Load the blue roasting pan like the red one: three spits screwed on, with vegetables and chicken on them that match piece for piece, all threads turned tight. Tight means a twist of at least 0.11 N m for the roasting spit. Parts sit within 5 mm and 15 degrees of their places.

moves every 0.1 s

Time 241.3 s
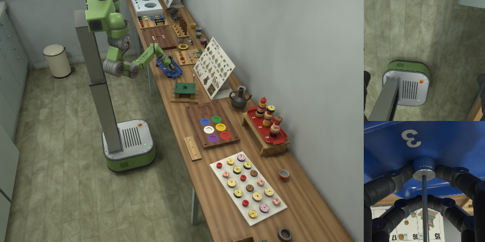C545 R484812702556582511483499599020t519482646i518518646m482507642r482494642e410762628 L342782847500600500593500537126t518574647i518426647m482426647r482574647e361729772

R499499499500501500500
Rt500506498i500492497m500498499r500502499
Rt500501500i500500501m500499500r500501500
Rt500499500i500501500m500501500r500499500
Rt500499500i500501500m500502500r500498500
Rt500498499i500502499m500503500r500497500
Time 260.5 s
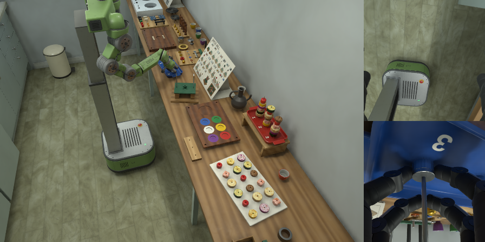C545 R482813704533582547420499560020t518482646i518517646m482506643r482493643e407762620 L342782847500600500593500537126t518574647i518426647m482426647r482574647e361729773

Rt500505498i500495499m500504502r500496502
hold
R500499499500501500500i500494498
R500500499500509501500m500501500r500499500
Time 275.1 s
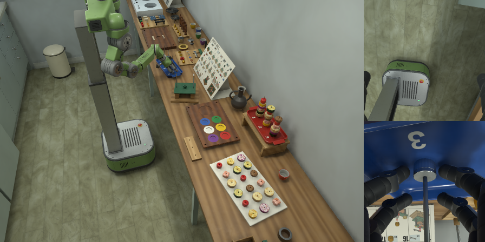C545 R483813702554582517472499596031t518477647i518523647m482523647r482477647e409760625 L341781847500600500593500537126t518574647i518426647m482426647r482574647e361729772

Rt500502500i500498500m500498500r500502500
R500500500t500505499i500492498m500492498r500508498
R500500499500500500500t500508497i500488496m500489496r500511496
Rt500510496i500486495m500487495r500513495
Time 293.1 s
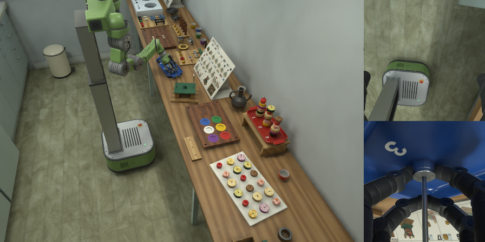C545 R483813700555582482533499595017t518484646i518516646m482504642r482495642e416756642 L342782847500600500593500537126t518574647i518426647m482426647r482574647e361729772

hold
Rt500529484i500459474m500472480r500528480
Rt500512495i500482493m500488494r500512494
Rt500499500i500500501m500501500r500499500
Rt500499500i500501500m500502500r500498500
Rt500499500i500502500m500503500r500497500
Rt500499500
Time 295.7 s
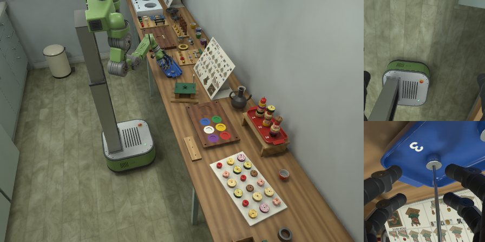C545 R470800699554582483533498594048t519468647i518532647m482531647r482469647e412754638 L342782847500600500593500537126t518574647i518426647m482426647r482574647e361729772

R482469450500501500500i500503500
R495471441500502500500
R507470441499503500500
R522470447499504500500
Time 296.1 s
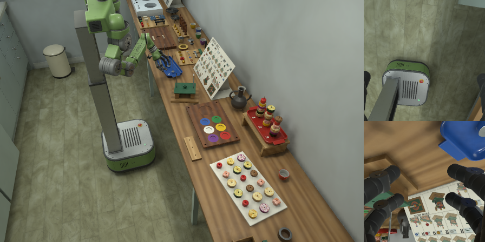C545 R469788675554582482535497594051t519467647i518533647m482533647r482467647e405753619 L341781846500600500593500537126t518574647i518426647m482426647r482574647e361729772

R534469454499505500500
R543469460499505500500
R547469465498504500500
R550469467499504499500
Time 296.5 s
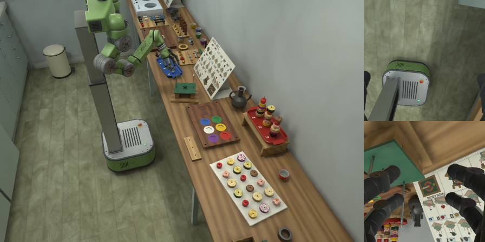C545 R487774659552583478540499591051t519467647i518533647m482533647r482467647e405752619 L341782847500600500593500537126t518574647i518426647m482426647r482574647e361729773

R552470469499504499500
R554470470500504499500
R553470471500504499500
R551471472499504499500
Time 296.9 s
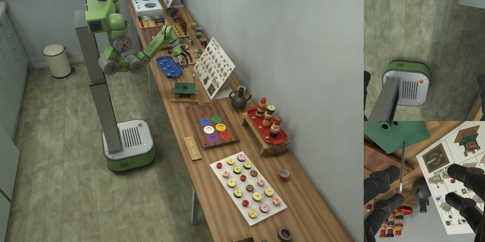C545 R510762646551583475546498589051t519467647i518533647m482533647r482467647e418749627 L342782847500600500593500537126t518574647i518426647m482426647r482574647e361729772

R547472475499503499500
R536478480500502499500
R525485485500502499500
R512492491
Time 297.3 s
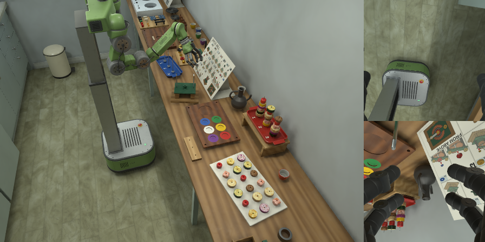C545 R524754639550583473549499587051t519467647i518533647m482533647r482467647e432744630 L342782847500600500593500537126t518574647i518426647m482426647r482574647e361729773

hold
hold
hold
hold
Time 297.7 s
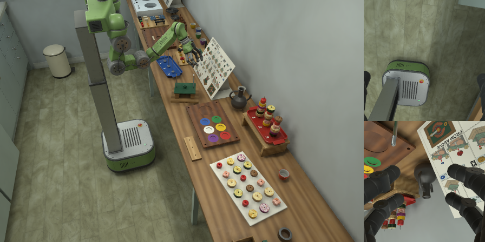C545 R524754639550582473549499587051t519467647i518533647m482533647r482467647e432743630 L341782847500600500593500537126t518574647i518426647m482426647r482574647e361729773

B500497500
B499491500
B498485500
R500500495 B497479500
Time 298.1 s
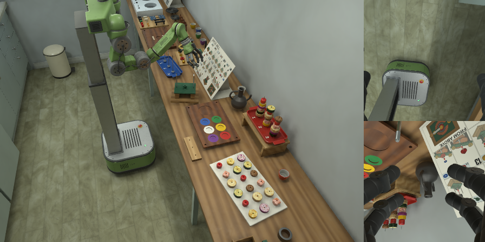C545 R524754636550582473549499587051t519467647i518533647m482533647r482467647e433744626 L342782844500600500593500537126t518574647i518426647m482426647r482574647e362729769

B497473500
B496466500
B495461500
B495456500
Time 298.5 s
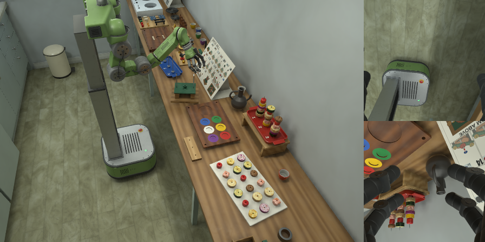C545 R527754619550582473549499587051t519467647i518533647m482533647r482467647e435744613 L345782827500600500593500537126t518574647i518426647m482426647r482574647e364729755

B494452500
B494447500
B493443500
B493439500
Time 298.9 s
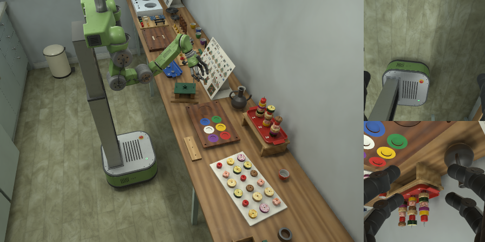C545 R531754596550582473549499587051t519467647i518533647m482533647r482467647e439743590 L349782804500600500593500537126t518574647i518426647m482426647r482574647e368729732

B492436500
B492433500
B492431500
B492430499
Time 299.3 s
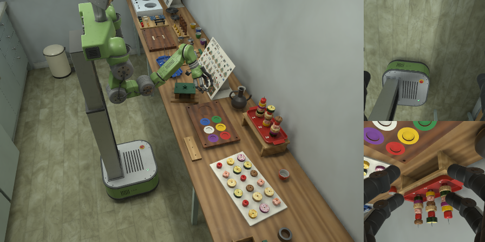C545 R536754566550582473549499587051t519467647i518533647m482533647r482467647e444743561 L354782774500600500593500537126t518574647i518426647m482426647r482574647e373729704

B491428499
B491427500
B491427500
B491428500
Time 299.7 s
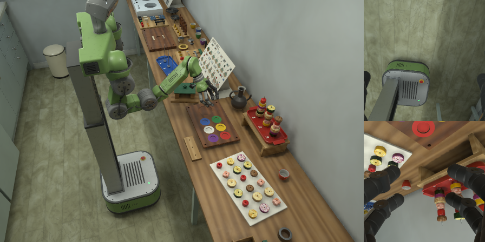C545 R541754535550582473549499587051t519467647i518533647m482533647r482467647e449743530 L359781743500600500593500537126t518574647i518426647m482426647r482574647e378729673

B491428500
B492430500
B492432500
B492434500
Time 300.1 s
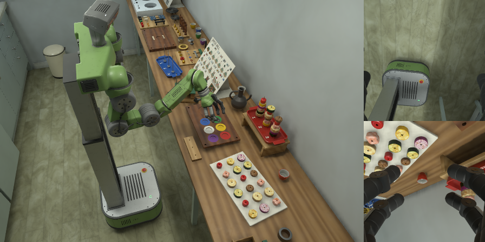C545 R546754504550582473549499587051t519467647i518533647m482533647r482467647e454743499 L364782713500600500593500537126t518574647i518426647m482426647r482574647e383729642

B493437500
B493441500
B493445500
R499499500 B494449500
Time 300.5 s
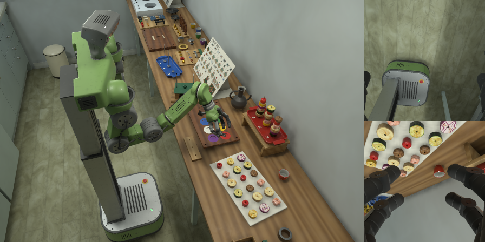C545 R551754479550582473549499587051t519467647i518533647m482533647r482467647e459743473 L369781687500600500593500537126t518574647i518426647m482426647r482574647e388729616

B495454500
B495458500
B496464500
B496469500
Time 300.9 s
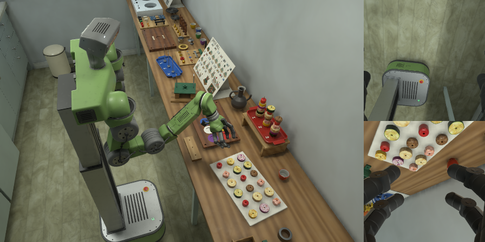C545 R553754463550582473549499587051t519467647i518533647m482533647r482467647e462743455 L371781672500600500593500537126t518574647i518426647m482426647r482574647e391729598

B497475500
B498481500
B499488500
B499494500
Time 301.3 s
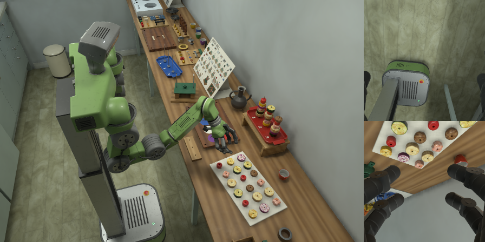C545 R555754454550582473549499587051t519467647i518533647m482533647r482467647e463743447 L373781663500600500593500537126t518574647i518426647m482426647r482574647e392729589

hold
hold
hold
hold
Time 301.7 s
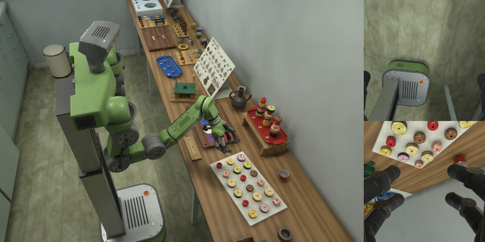C545 R555754455550582473549499587051t519467647i518533647m482533647r482467647e463743446 L373782663500600500593500537126t518574647i518426647m482426647r482574647e392729589

hold
hold
hold
hold
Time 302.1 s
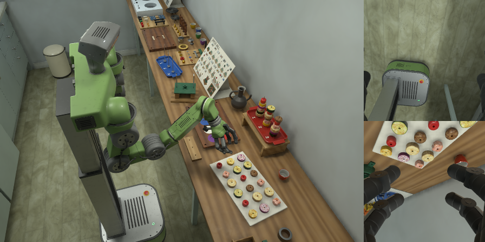C545 R555754455550582473549499587051t519467647i518533647m482533647r482467647e463743446 L373782663500600500593500537126t518574647i518426647m482426647r482574647e392729589

R500501498
R504507490500501500500
R509515480500503500500
R516524468500504500500
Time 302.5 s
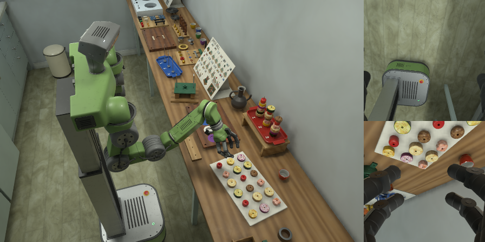C545 R558758449549582471551499586051t519467647i518533647m482533647r482467647e464745445 L373782663500600500593500537126t518574647i518426647m482426647r482574647e392729589

R521532460500505500500
R523536455500506500500
R523536455499506500500
R523536455499505499500
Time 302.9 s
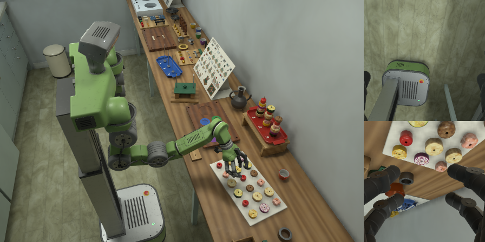C545 R567774430546583467558500581051t519467647i518533647m482533647r482467647e468750440 L373782663500600500593500537126t518574647i518426647m482426647r482574647e392729589

R524536455500505499500
R524536454500506499500
R523537454499506499500
R523536456499506499500
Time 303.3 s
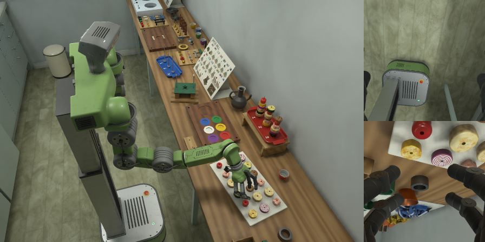C545 R577790411543582463565500576051t519467647i518533647m482533647r482467647e474754435 L373782663500600500593500537126t518574647i518426647m482426647r482574647e392729589

R522533458500505499500
R516525467500504499500
R510517478500503499500
R505508489
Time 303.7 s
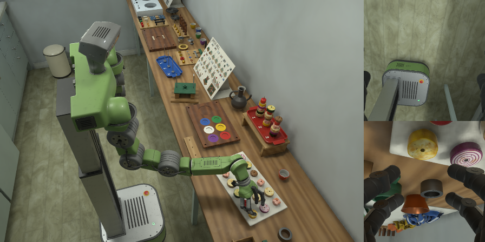C545 R584800398541582460570500572051t519467647i518533647m482533647r482467647e481755430 L373782663500600500593500537126t518574647i518426647m482426647r482574647e392729589

hold
hold
hold
R502512496e502497499
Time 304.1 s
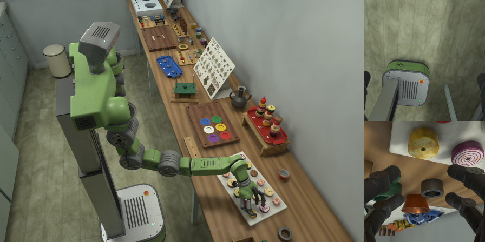C545 R584800398541582460570500572051t519467647i518533647m482533647r482467647e482755430 L373782663500600500593500537126t518574647i518426647m482426647r482574647e392729589

R505524494t500503500i500497500m500497500r500503500
R504528495t500509500i500491500m500492500r500508500
R501526497t500512500i500488500m500488500r500512500
R499515498t500504499i500494499m500494499r500506499
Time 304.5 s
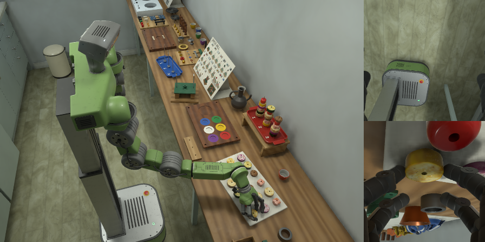C545 R586812397541582460570500572038t519474647i518528647m482524647r482475647e483755429 L373782663500600500593500537126t518574647i518426647m482426647r482574647e392728589

Rt500503499i500493498m500495499r500505499
hold
Rt500507499i500491498m500495499r500505499
hold
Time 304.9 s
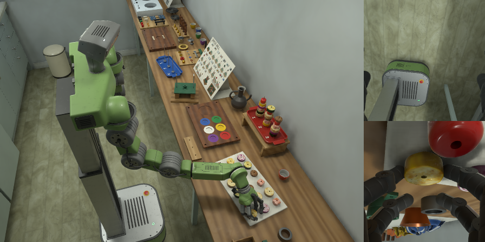C545 R585812397541582460569500572038t518473647i518527647m482520645r482480645e483756429 L373782663500600500593500537126t518574647i518426647m482426647r482574647e392728589

hold
R499488500
R498474503500499500500
R492464519500496500500
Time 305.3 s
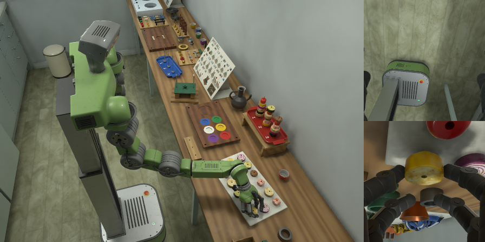C545 R585805398542582461569500573038t519474647i518527647m482518645r482481645e482755430 L373782663500600500593500537126t518574647i518426647m482426647r482574647e392728589

R485461536500493500500
R480462547500490500500
R478465553500489500500
R477468556500489500500
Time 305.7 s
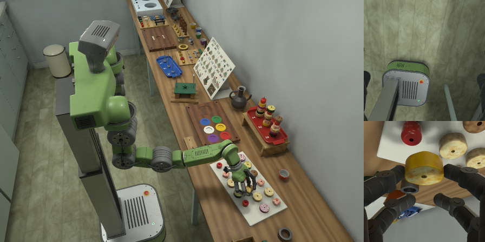C545 R577789420548582467557500582038t519474647i518527647m482518645r482481645e473754436 L373782663500600500593500537126t518574647i518426647m482426647r482574647e392728589

R478469556500489500500
R478469555500489501500
R477469555501489501500
R477469556501488501500
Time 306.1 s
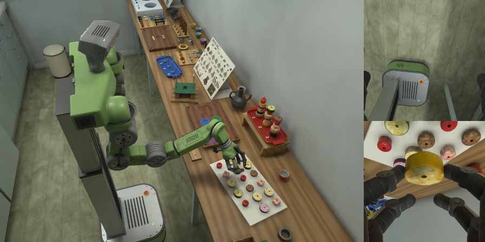C545 R568776445552582475543500590038t519474647i518527647m482518645r482481645e465751441 L373782663500600500593500537126t518574647i518426647m482426647r482574647e392729589

R477469556500488501500
R477468556500489500500
R477469555501489500500
R478469554501489501500
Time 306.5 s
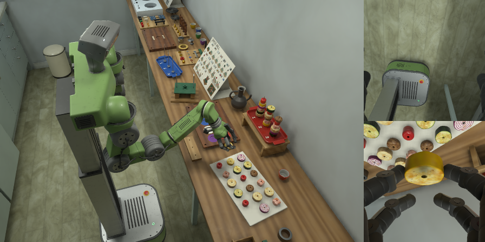C545 R558763469556582484527500596038t519474647i518527647m482518645r482481645e462747447 L373782663500600500593500537126t518574647i518426647m482426647r482574647e392729589

R479471550501490501500
R484478539501492500500
R489485526501494500500
R494492512
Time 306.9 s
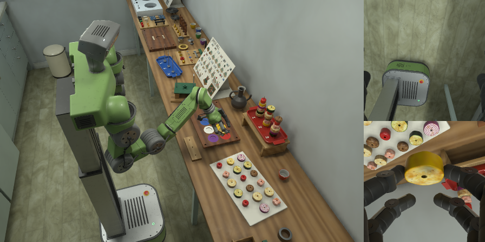C545 R552754485557582490517500599038t519474647i518527647m482518645r482481645e462742452 L373782663500600500593500537126t518574647i518426647m482426647r482574647e392729589

hold
hold
hold
R499499499
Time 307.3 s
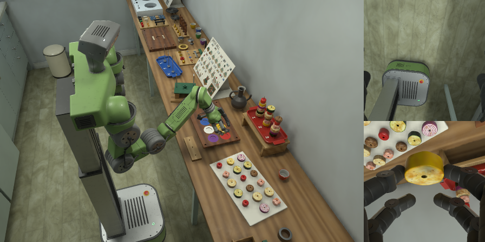C545 R553754485557582491517500599038t519474647i518527647m482518645r482481645e462741453 L373782663500600500593500537126t518574647i518426647m482426647r482574647e392729589

B500502500
B500506500
B500510500
B500515500
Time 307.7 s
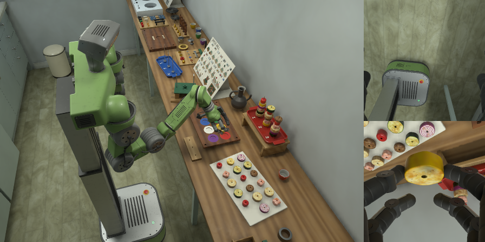C545 R552754488557582491517499599038t519474647i518527647m482518645r482481645e462741455 L372781665500600500593500537126t518574647i518426647m482426647r482574647e392728591

B500519500
B500523500
B500526500
B500530499
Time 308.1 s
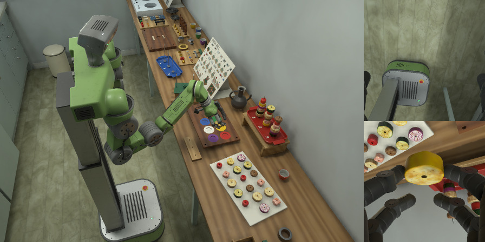C545 R549754498557582491517500599038t519474647i518527647m482518645r482481645e459741464 L369782676500600500593500537126t518574647i518426647m482426647r482574647e389728600

B500534499
B500537500
B499540500
B499544500
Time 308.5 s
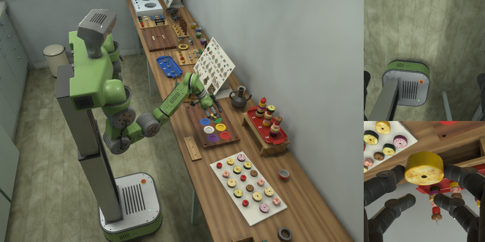C545 R544754514557582491517500599038t519474647i518527647m482518645r482481645e454741479 L365782692500600500593500537126t518574647i518426647m482426647r482574647e385728615

B500547500
B500549500
B500551499
B500554499
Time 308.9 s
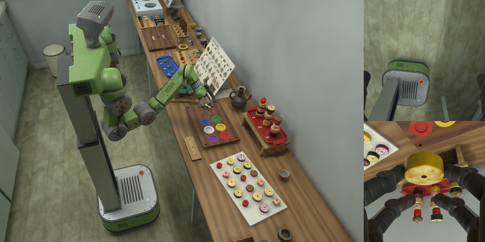C545 R538754535557582491517500599038t519474647i518527647m482518645r482481645e448741500 L359782713500600500593500537126t518574647i518426647m482426647r482574647e379728636

B500556500
B500557500
B500558500
B499560499
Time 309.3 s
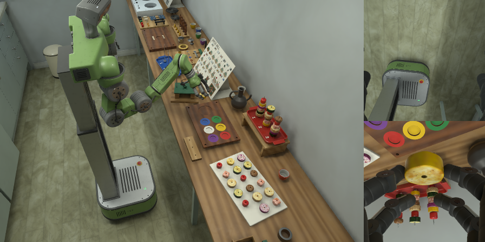C545 R531754559557582491517500599038t519474647i518527647m482518645r482481645e441741523 L352782737500600500593500537126t518574647i518426647m482426647r482574647e372728660

B499560499
B500560500
B500561500
B500562500
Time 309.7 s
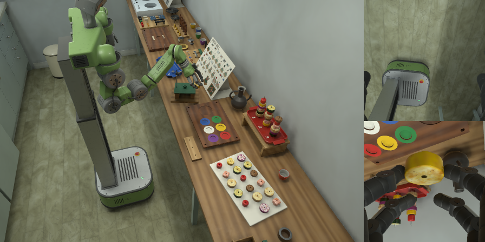C545 R523754584557582490517500599038t519474647i518527647m482518645r482481645e434741549 L344782762500600500593500537126t518574647i518426647m482426647r482574647e364728685

B500561499
B500559500
B499559500
B499558500
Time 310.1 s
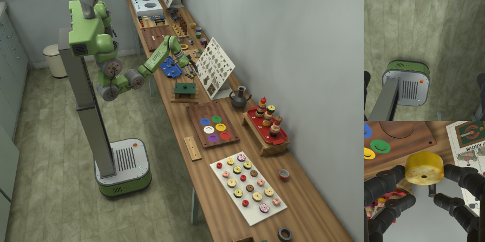C545 R516754609557582490517500599038t519474647i518527647m482518645r482481645e426741574 L337782788500600500593500537126t518574647i518426647m482426647r482574647e357728710

B500556499
B500553499
B500551500
B500549500
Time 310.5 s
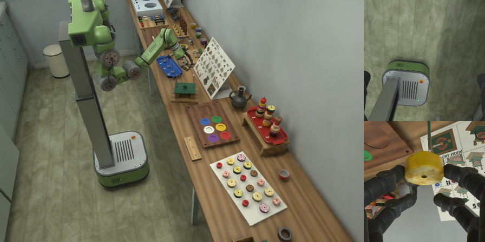C545 R509754631557582490517500598038t519474647i518527647m482518645r482481645e420741596 L331782810500600500593500537126t518574647i518426647m482426647r482574647e351728733

B500547500
B500544499
B500541500
B500538500
